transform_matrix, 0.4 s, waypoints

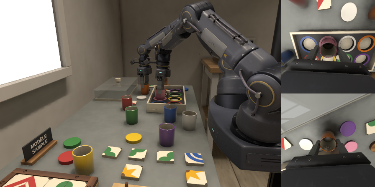R 514 -445 60, 0 0 -100, -28 -96 0, 55. L 399 -261 82, 8 0 -100, -11 -99 -1, 66. Base. Camera 321 740 366, 18 -94 -29, -98 -18 -3
right matrix: 0.960 -0.280 0.000 0.514 -0.280 -0.960 0.002 -0.445 -0.001 -0.002 -1.000 0.060; gripper: 0.055
left matrix: 0.991 -0.110 0.078 0.399 -0.110 -0.994 -0.002 -0.261 0.077 -0.007 -0.997 0.082; gripper: 0.066
base: 0.000 0.000 0.000

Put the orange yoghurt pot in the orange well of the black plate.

right matrix: 0.960 -0.279 0.000 0.514 -0.279 -0.960 0.002 -0.446 -0.001 -0.002 -1.000 0.082; gripper: 0.050
left matrix: 0.991 -0.110 0.078 0.399 -0.110 -0.994 -0.004 -0.259 0.078 -0.005 -0.997 0.116
